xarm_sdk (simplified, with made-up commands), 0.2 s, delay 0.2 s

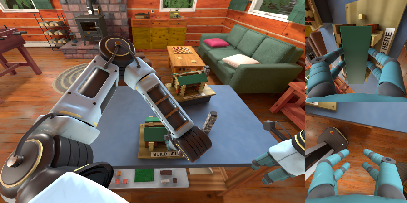R 425 -119 191, 0 0 -100, 78 -62 0, 31, tips 19 -24 131, 19 24 131, -19 24 131, -19 -24 131. L 394 182 118, 42 47 -78, -59 -51 -62, 53, tips 18 34 131, 19 -35 131, -19 -34 131, -19 35 131. Base. Head 40 42. Camera 118 54 573, 57 48 -67, 64 -77 0
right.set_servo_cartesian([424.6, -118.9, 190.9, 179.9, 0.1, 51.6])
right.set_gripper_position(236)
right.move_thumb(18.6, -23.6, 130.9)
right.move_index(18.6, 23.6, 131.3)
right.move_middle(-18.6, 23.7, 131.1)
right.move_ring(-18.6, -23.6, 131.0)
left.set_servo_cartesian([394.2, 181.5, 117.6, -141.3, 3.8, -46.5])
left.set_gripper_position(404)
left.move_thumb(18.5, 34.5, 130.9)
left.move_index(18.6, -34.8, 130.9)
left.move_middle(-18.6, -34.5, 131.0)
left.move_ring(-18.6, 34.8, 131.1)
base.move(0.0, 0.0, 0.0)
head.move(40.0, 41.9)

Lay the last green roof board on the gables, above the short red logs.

right.set_servo_cartesian([424.8, -118.9, 190.8, 179.9, 0.2, 51.6])
right.set_gripper_position(234)
right.move_index(18.6, 23.3, 131.3)
right.move_middle(-18.6, 24.0, 131.0)
right.move_ring(-18.6, -23.9, 130.9)
left.set_servo_cartesian([395.3, 181.6, 115.7, -141.4, 3.8, -46.5])
left.set_gripper_position(421)
left.move_thumb(18.5, 36.6, 130.8)
left.move_index(18.6, -36.9, 130.9)
left.move_middle(-18.6, -36.6, 131.0)
left.move_ring(-18.6, 36.9, 131.1)
head.move(39.9, 41.9)
